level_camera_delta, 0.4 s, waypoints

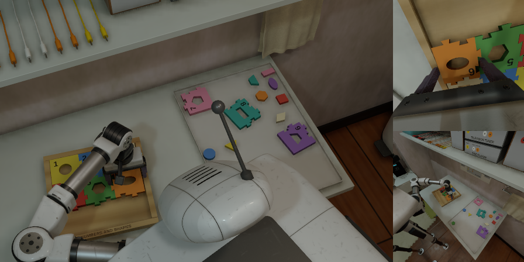R -204 1390 774, 1 100 0, -97 1 -24, 96. Base. Camera 1426, 0 83 56, 100 -1 0

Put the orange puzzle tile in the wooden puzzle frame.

R500484500501500500500 B499499500
